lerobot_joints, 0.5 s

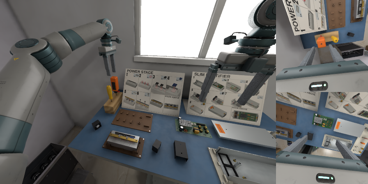R joints 133 49 -101 112 -56 100 -117, 473 -262 273, 0 0 -100, 0 -100 0, 128. L joints 116 27 -98 54 106 -107 -68, 730 287 262, 0 0 -100, -99 11 0, 62. Torso joints 584. Base. Camera 144 13 482, 84 13 -53, 15 -99 0
{"right_j1.pos": 133.4, "right_j2.pos": 49.1, "right_j3.pos": -100.8, "right_j4.pos": 111.8, "right_j5.pos": -55.6, "right_j6.pos": 100.3, "right_j7.pos": -116.8, "right_grip.pos": 100, "left_j1.pos": 115.8, "left_j2.pos": 27.5, "left_j3.pos": -97.8, "left_j4.pos": 54.3, "left_j5.pos": 106.4, "left_j6.pos": -106.6, "left_j7.pos": -68.4, "left_grip.pos": 48, "t1.pos": 584.4, "forward.pos": 0.0, "left.pos": 0.0, "turn_left.pos": 0.0}

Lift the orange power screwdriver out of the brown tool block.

{"right_j1.pos": 133.4, "right_j2.pos": 49.1, "right_j3.pos": -100.8, "right_j4.pos": 111.8, "right_j5.pos": -55.7, "right_j6.pos": 100.3, "right_j7.pos": -116.8, "right_grip.pos": 100, "left_j1.pos": 110.9, "left_j2.pos": 30.5, "left_j3.pos": -97.8, "left_j4.pos": 63.3, "left_j5.pos": 104.7, "left_j6.pos": -100.5, "left_j7.pos": -61.6, "left_grip.pos": 48, "t1.pos": 584.5, "forward.pos": 0.2, "left.pos": 0.0, "turn_left.pos": 0.0}
